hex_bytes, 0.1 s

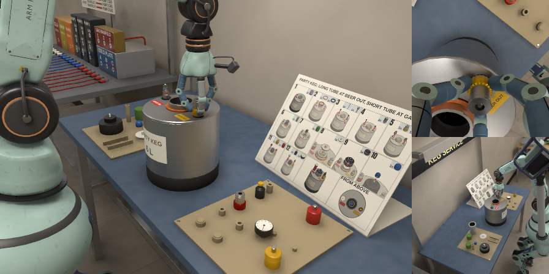R -17 330 863, 0 100 1, -76 1 -65, 24, tips 0 -20 147, 17 10 146, -18 10 146. Base. Camera 556, 0 43 90, 100 -1 0

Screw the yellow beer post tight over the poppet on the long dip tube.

800800800800800800CF88007F180081C81B8017D880E801800800800
